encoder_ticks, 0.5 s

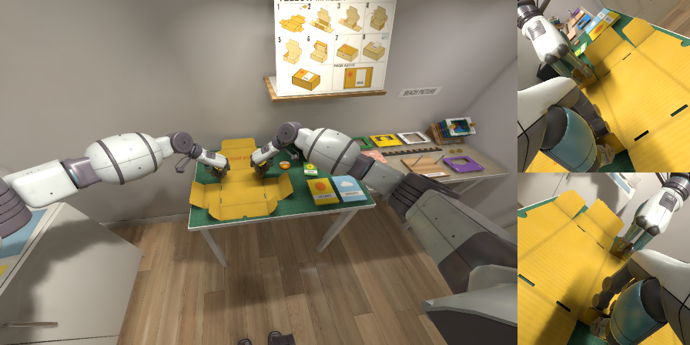R joints 67 39 -59 87 84 -61 -59, 731 -110 54, 17 -1 -99, 1 100 0, 0, tips 25 43 153, 37 60 153, 6 62 152. L joints 88 41 -91 87 101 -44 -60, 730 94 52, 17 0 -99, 1 100 0, 0, tips 22 -46 152, 30 -63 153, 7 -65 153. Torso joints 517. Base. Head -9 49. Camera 166 -11 687, 65 -10 -75, -15 -99 0
2814,2486,1373,3041,3005,1350,1379,0,25,43,153,37,60,153,6,62,152,3044,2518,1015,3038,3201,1544,1369,0,22,-46,152,30,-63,153,7,-65,153,517,0,0,2048,1950,2603

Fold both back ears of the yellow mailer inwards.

2724,2560,1381,3203,2802,1544,1401,0,24,70,142,29,46,146,7,58,150,3014,2596,982,3203,2846,1750,1545,0,24,-68,143,29,-48,146,7,-59,150,516,0,0,2048,1950,2603
